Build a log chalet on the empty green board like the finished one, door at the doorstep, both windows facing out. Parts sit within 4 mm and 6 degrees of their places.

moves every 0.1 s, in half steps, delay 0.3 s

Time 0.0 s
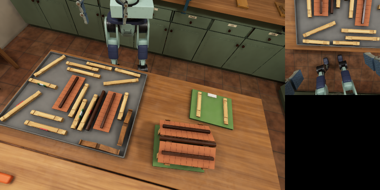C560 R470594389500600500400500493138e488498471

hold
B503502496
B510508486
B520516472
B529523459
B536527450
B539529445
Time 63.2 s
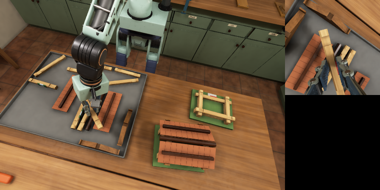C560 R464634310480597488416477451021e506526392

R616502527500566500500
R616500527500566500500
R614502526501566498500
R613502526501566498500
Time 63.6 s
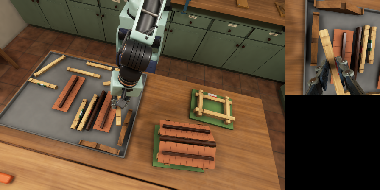C560 R490634316477597498403477496021e525527393

R614500526500566500500
R616500527500564500500
R621502527501564498500e552526510
R621500527501566498500
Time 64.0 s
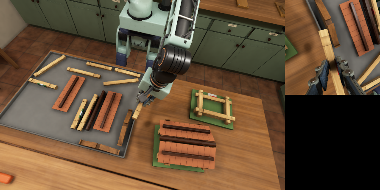C560 R515634321479597509412478543021e539531395

R626500529500566500500
R626500529500564500500
R630500531501562498500
R629500528499560497500
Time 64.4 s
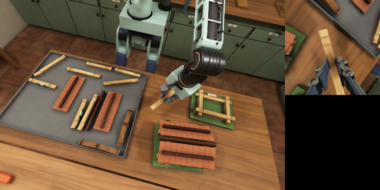C560 R541634327486597517442478579021e550536398

R631504529498556499500
R628506530500550500500
R619512526501544498500
R607516523499536497500e533528513
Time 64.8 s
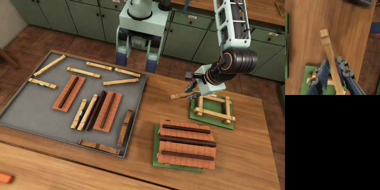C560 R568634333495598521483478596021e559541401

R585526519499528497500e532532511
R568534514501522498500
R538538507501512498500
R516538502
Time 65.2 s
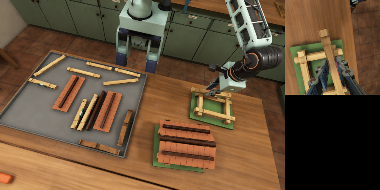C560 R594637339502598522515478596021e566547404

R504526501
R500514500
R500506500
hold
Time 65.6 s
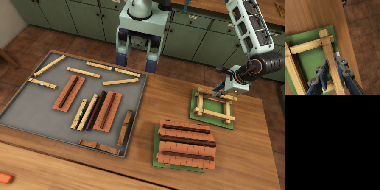C560 R604645341505597522525478594021e570553404

hold
hold
R499494502483504493500
R499490504468504487500
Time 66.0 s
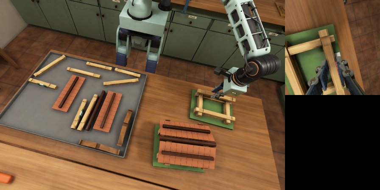C560 R604647341505598522525478594021e571554404

R497492507475502492500
R497502503
R501512498499500502500
R500512500
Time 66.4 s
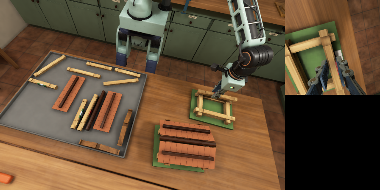C560 R604645341511599508525490596021e572545412

R499508502
R500510500
R500510500
R500510500
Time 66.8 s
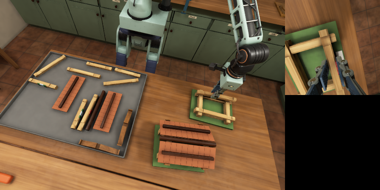C560 R604647341510599506526492596021e572543414

hold
hold
hold
R503500499506498502500
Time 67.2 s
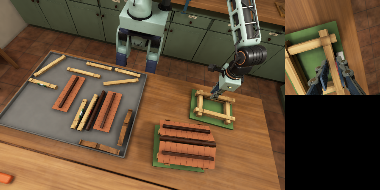C560 R604649341510599506526491596021e573544414

R503502499509496506500
R503504499509498506500
R502504501504498506500
R502502501502498505500
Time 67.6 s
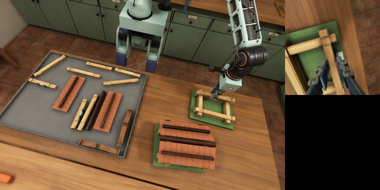C560 R604649341509599509525489596021e573545413

R502502501500500504500
R501504498500500504500
R500504500501500503500
R500502500501500503500
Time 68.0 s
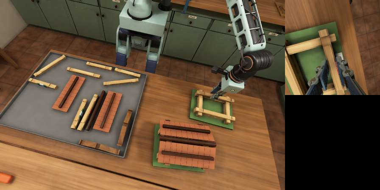C560 R605650341505599512524487596021e573549410

hold
hold
hold
hold
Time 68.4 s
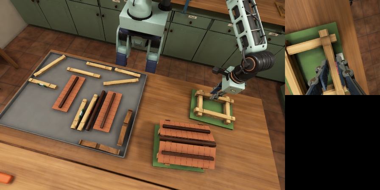C560 R605651341502599512524487596021e574551410

R500500500500500500510
R500500500500500500508
hold
hold
R501490498
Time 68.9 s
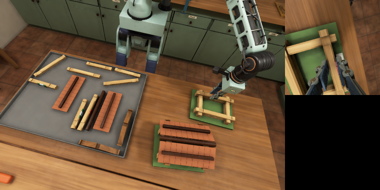C560 R605651341502599512524487596023e574551410

R500470496
R483454495
R454448497
R423454499
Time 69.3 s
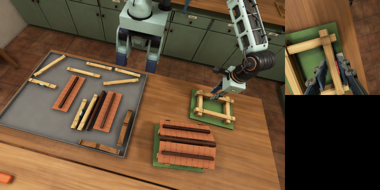C560 R605649341502599512524487596029e574551410

R396466501e474444517
R377480505499500502500
R374490508497500501500
R371496509
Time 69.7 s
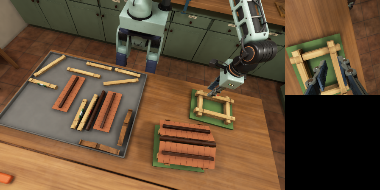C560 R593639341503599512524488596029e570542412

R370500508499500502500
R372500507499502502500
R374500508e464474494
R371500509499500504500
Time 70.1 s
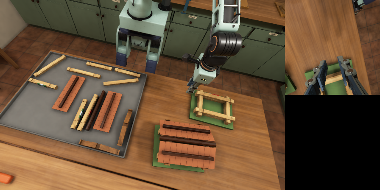C560 R565637343503599510525489596029e562530414

R371500509497500503500
R372500507
R372500507
R374500508499500502500
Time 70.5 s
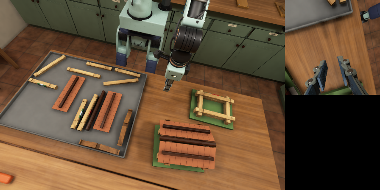C560 R538637345502600509525491596029e553524413

R371500509497500503500
R373498510e455496478
R374500508497502501500
R375500506497502501500
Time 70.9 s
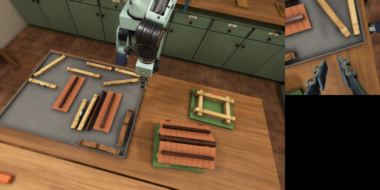C560 R510637347502600508526492596029e541520408

R372500507497500503500
R371500509497500503500
R371500509
R372500507497502501500e437518468
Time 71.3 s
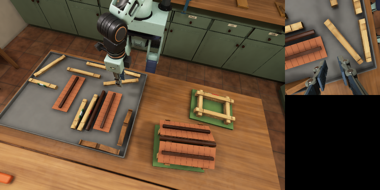C560 R483637349502600505526494596029e529519403

R374500508
R374500508497500503500
R374500508
R374500508497500503500
